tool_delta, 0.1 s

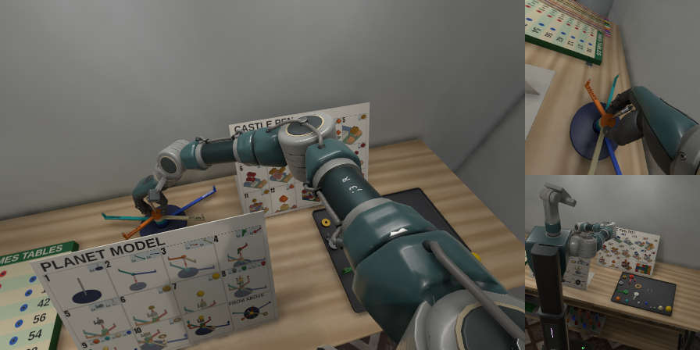R -306 622 383, -1 99 -14, -99 1 14, 23, tips 14 27 124, 23 65 125, 6 64 125, -10 43 56, -22 42 51. Base. Head -24 50. Camera 703, 0 77 64, 100 0 0

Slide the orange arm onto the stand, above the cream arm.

R500500499500500500486t500501499i500499499m500500499r500500500l500500500 B500500500
